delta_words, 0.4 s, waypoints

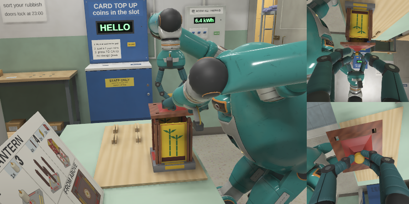R 54 211 830, 1 100 -1, -100 1 7, 14, tips 0 -15 144, 12 15 146, -12 17 146. L 72 205 669, -11 49 86, -99 0 -13, 31, tips 0 25 145, 12 -24 147, -12 -24 147. Base. Camera 464, -1 27 96, 100 3 0

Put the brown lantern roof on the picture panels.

R left 2 down 15 near 1 tipaway 1 ccw 1 tipleft 2 close 14t500530483i500475488m500473488 L right 0 close 1t500500500i500500500m500500500
